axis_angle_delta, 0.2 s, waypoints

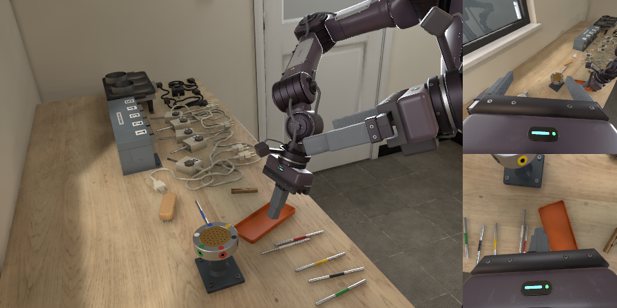R 467 -166 62, 39 11 -91, 26 -97 0, 0. L 498 121 394, 71 -58 -40, -69 -69 -22, 110. Camera 730 531 624, -21 -85 -48, -96 28 -7

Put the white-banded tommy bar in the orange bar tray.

right position: 0.6 4.0 -0.5; rotation: -0.05 0.04 -1.00 9.3; gripper: 1.8
left position: 0.0 0.1 0.0; rotation: -0.83 -0.53 0.17 0.1
